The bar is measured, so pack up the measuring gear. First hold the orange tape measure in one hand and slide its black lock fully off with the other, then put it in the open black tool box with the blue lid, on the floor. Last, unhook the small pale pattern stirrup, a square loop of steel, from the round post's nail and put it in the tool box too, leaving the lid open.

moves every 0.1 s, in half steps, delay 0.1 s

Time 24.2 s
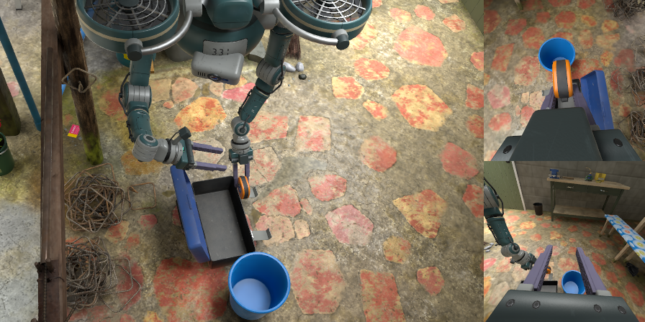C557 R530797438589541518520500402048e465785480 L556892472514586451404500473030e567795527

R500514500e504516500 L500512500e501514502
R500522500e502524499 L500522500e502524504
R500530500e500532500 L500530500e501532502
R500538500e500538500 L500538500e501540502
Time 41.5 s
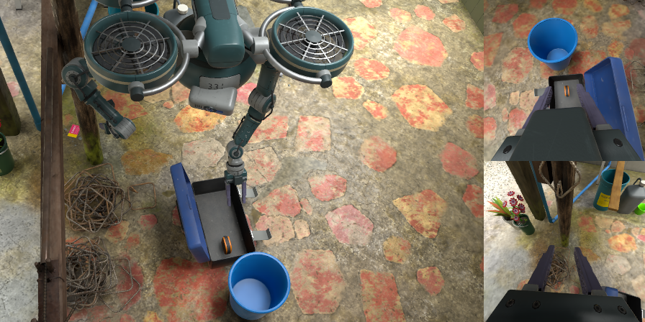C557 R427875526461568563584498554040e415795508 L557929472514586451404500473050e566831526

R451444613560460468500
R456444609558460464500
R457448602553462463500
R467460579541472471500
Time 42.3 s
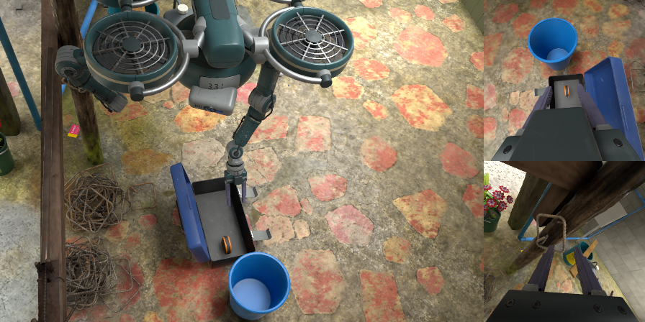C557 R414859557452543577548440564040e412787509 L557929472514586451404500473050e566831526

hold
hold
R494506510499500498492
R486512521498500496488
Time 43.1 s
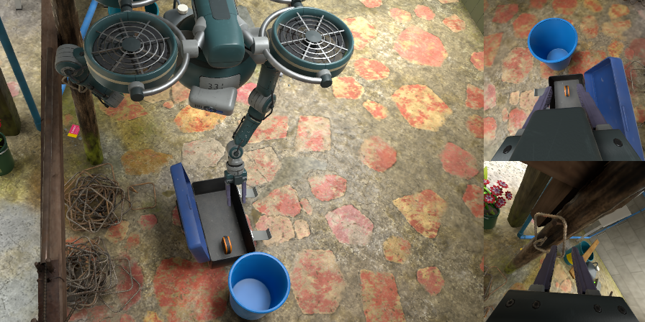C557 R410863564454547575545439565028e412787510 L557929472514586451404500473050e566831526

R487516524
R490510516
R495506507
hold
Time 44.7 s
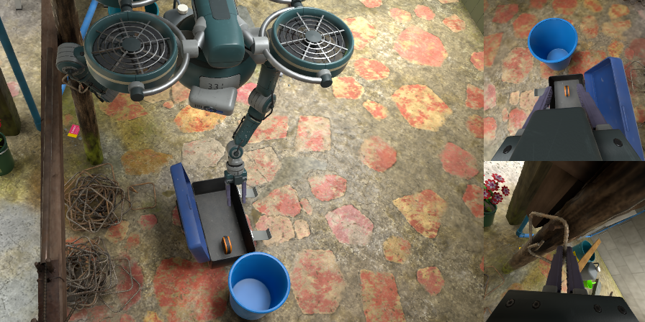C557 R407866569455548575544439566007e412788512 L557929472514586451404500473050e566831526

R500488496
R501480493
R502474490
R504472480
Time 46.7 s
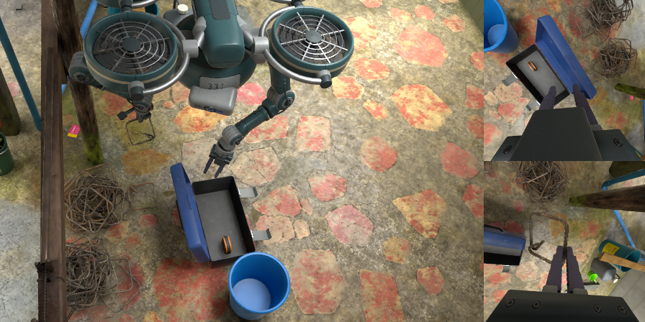C557 R463893535493597525442476578007e421804520 L525909495474596493407477529034e583829528

R623544459460456455500 L441458547525534514500
R616538463462458459500 L442460544522532514500
R602532467466462463500 L449464541520528513500
R577524475473470473500 L461472530516522510500
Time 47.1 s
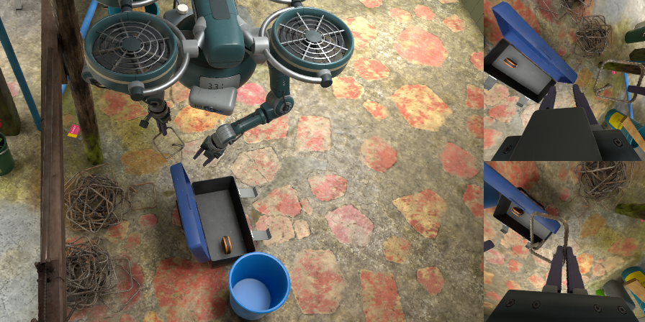C557 R486901528517599501420513559007e428813525 L514901504466593514418463543034e581829523

R547514483483480484500 L476482519510516506500
R522506491491490491500 L488492508
hold
hold
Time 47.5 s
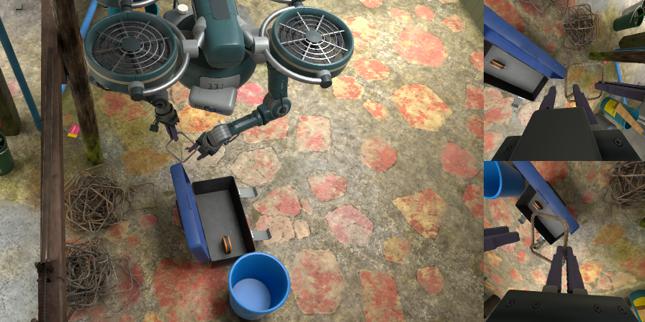C557 R492903525525597495417524550007e431815525 L511899507465591520422459548034e579829521

hold
hold
L496508502502500504496
L491520504503500505492
L482534509504502507500
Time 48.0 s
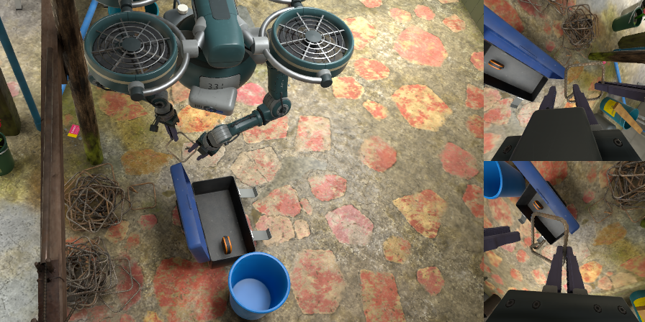C557 R492903526525597495417524550007e431815525 L511901507463591521423458547034e579829521

L477542512503502510500
L478542511502502508500
L482536509503500505500
L487524506
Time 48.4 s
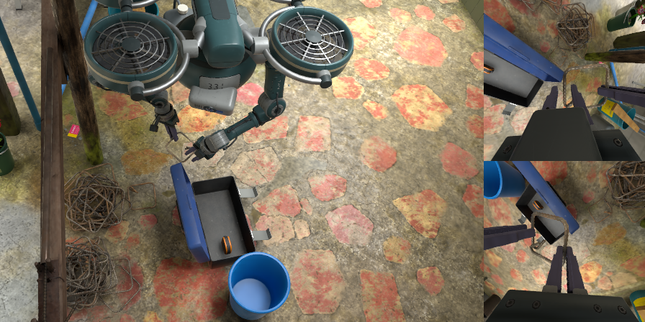C557 R492903526525597495417524550007e431815525 L507909509459588523425453547026e573830521

L493516504500500500500
hold
hold
hold
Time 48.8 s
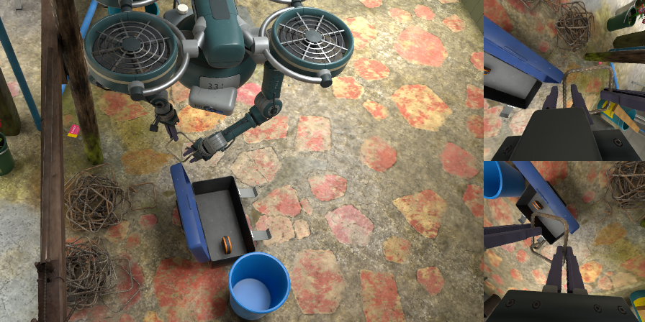C557 R492903526525597495417524550007e431815525 L506911510459588523426453547026e572830521

L500500500500500500474
hold
hold
hold
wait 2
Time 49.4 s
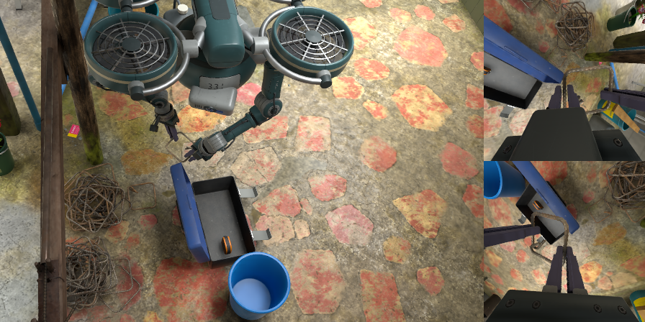C557 R492903525525597495417524550007e430815525 L506911510459588523426453547008e572830521

hold
hold
hold
hold
R503500501500502500523
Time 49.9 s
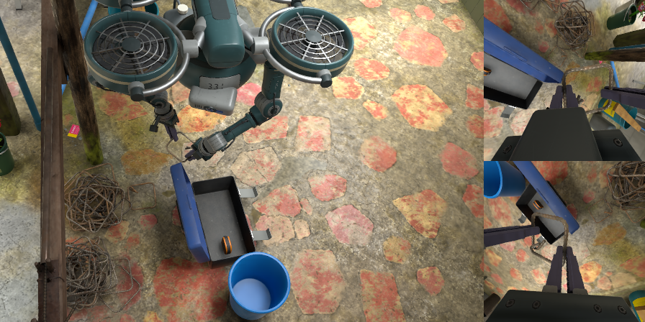C557 R492903525525597496416524550007e430815525 L506911510459588524426453549007e572830521

hold
hold
hold
hold
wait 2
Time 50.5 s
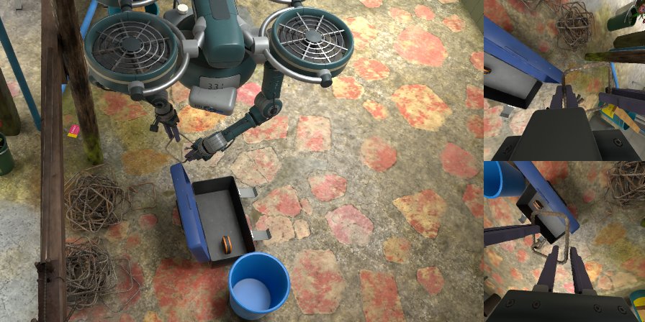C557 R492903526525597496417524550030e431815525 L506911510459588523425453547007e572830521

hold
R497496499
R496490500
R495480503 L502498499
R492468506 L504498498500502500500
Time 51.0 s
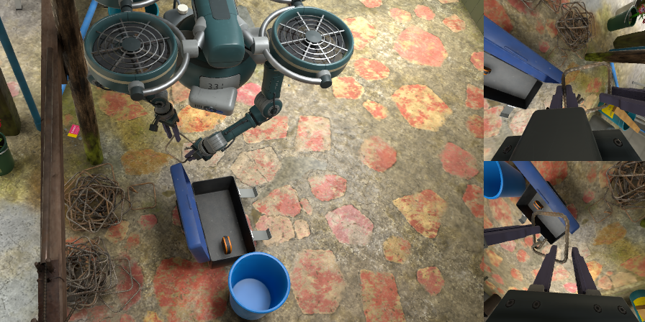C557 R492901526525597495417524550030e430814525 L506911510459588523425453547006e572830521

R488462521 L517494494496510496500
R486466543 L537488489489520492500
R485476568 L556482481485530487500
R487488582 L570480479481536485500
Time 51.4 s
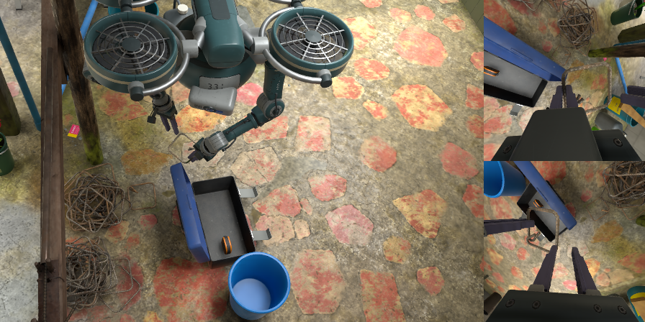C557 R489895533525597495417524550030e426809528 L512909508466591522429460558006e576829519

R489494590 L576476473480542483500
R489498590 L578474473480542481500
R489498581 L580474472480544481500
R491498567 L582474471477544480500
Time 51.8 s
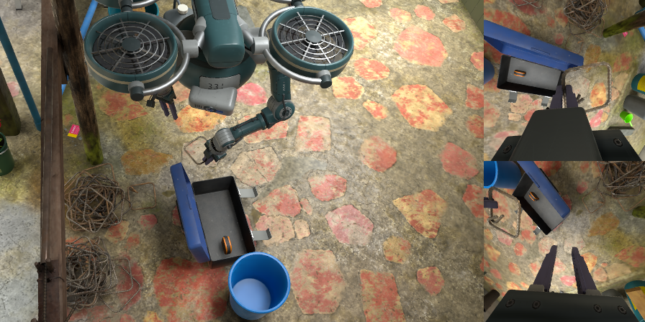C557 R487894550525597495417524550030e428806537 L527904502483597516445477581006e584827516

R494498543 L580474472478544482500
R497500521 L573476473480540483500
L558480478486532485500
L539486483490522489500
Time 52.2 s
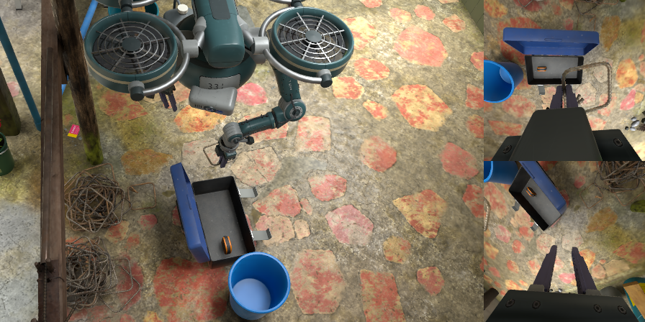C557 R486894556525597495417524550030e429805540 L541899497497600505468495594006e592823513

L519492493495512494500
L508498498
hold
L500500500
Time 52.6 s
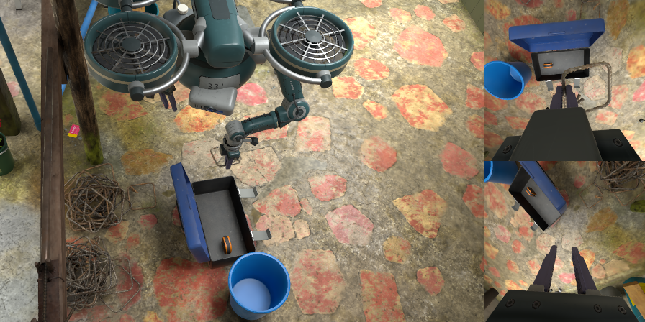C557 R486894556525597495417524550030e429805540 L544898496500600502473498596006e594822513

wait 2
R500504500 L500502500
R500510500e501506506 L500508500e502508495
R500518500e501514506 L498516501e502516495
R500524500e500524504 L500524500e503526496
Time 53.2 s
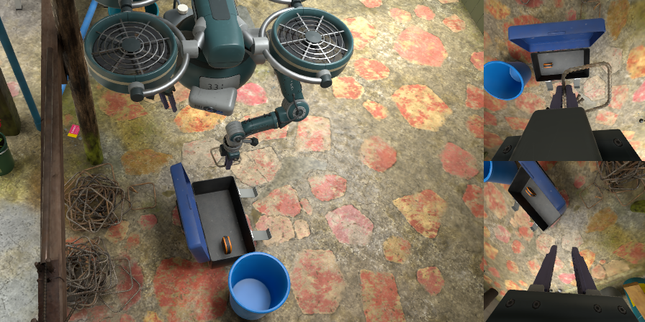C557 R486896556525597495417524550030e429806541 L544900496500600502473498596006e594823512

R501530502e500532500 L500530500e502530499
R500538500e500540500 L500538500e502538499
R500544500e500546500 L500544500e500544500
R500550500e503548501 L499550498e500548500
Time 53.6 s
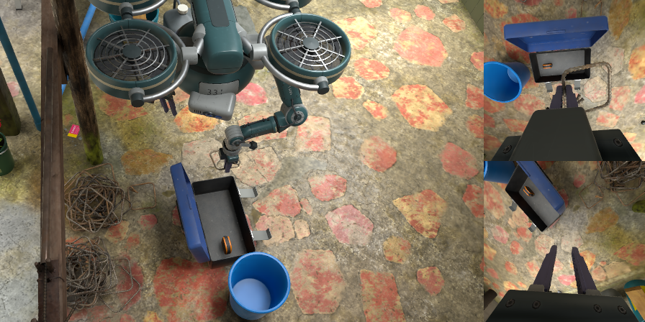C557 R486903556525597495417524550030e429813541 L544908496500600502473498596006e594830512

R500556500e504552500 L500556500e498548501
R500554500e504550500 L500552500e498548501
R500550500e503548501 L500550500e501546502
R500546500e500546500 L500544500e501546502
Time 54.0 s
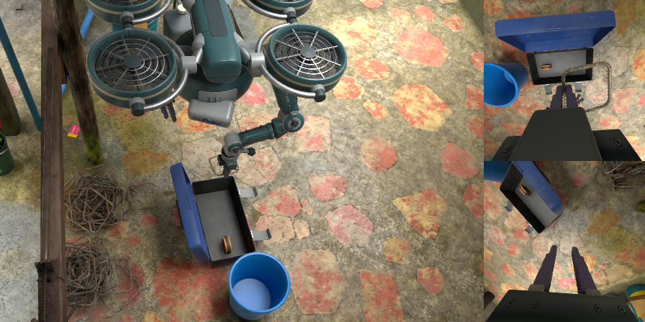C557 R486913556525597495417524550030e429823541 L544918496500600502473498596006e593840512

R500546500e500546500 L500544500e503546501
R500546500e500548500 L500544500e502546499
R500546500e500546500 L500546500e502546499
R500546500e500548500 L500546500e500546500
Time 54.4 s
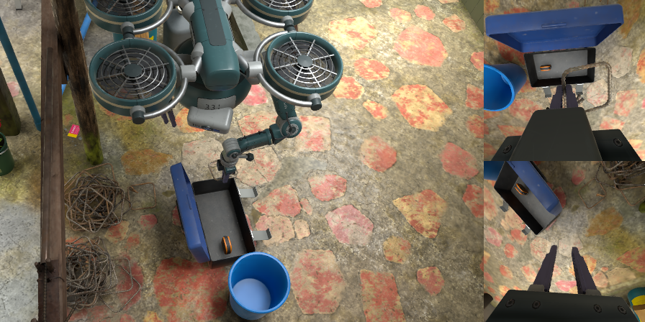C557 R486922556525597495417524550030e429832541 L544927496500600502473498596006e593849512

R500548500e502548499 L500548500e500546500
R500546500e500546500 L500546500e500546500
R500544500e500546500 L498544501e502546499
R500546500e500546500 L500544500e502546499
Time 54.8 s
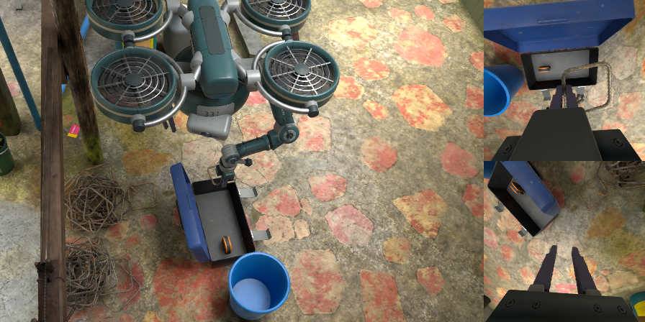C557 R486931556525597495417524550030e429841541 L544936496500600502473498596006e593858513

R500546500e500546500 L500546500e502546499
R500546500e500546500 L500544500e503546501
R500546500e500546500 L500546500e503546501
R500548500e500548500 L500546500e503546501
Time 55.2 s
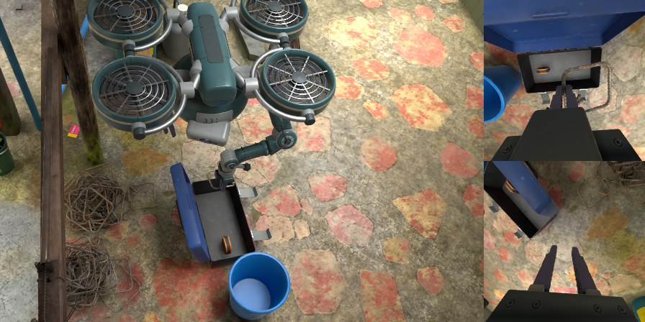C557 R486941556525597495417524550030e429850541 L544945496500600502473498596006e593867513

R500546500e500548500 L500546500e502546499
R500548500e500548500 L500546500e502546499
R500548500e500548500 L500546500e502546499
R500548500e503548501 L500548500e501546502
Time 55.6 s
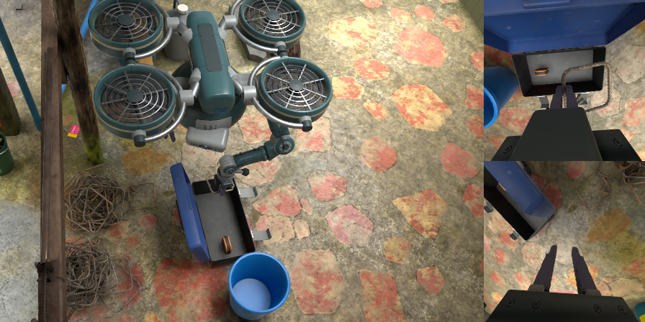C557 R486950556525597495417524550030e429860541 L544955496500600502473498596006e593876512

R500544500e500546500 L500544500e501544502
R500544500e500546500 L500544500e503544501
R500546500e500546500 L500544500e502544499
R500546500e500546500 L500544500e502544499
